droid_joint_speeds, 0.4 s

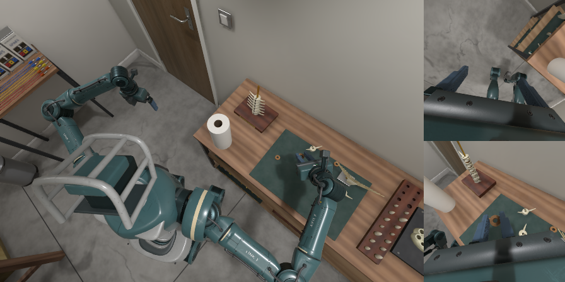R joints 94 114 -86 105 -59 60 -43, 372 -513 205, 66 35 -66, 46 -89 0, 23. L joints 119 50 -98 106 112 -98 57, 418 214 251, 0 0 -100, 0 -100 0, 110. Torso joints 247. Base. Camera 63 -352 1032, 31 24 -92, 30 -94 -14

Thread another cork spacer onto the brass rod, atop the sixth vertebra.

[-0.03, -0.59, 0.26, 0.00, -0.31, -0.01, 0.66, 0.84, -0.01, 0.00, 0.00, 0.01, -0.01, 0.01, 0.00, 0.00, 0.004, 0.000, 0.000, 0.000]
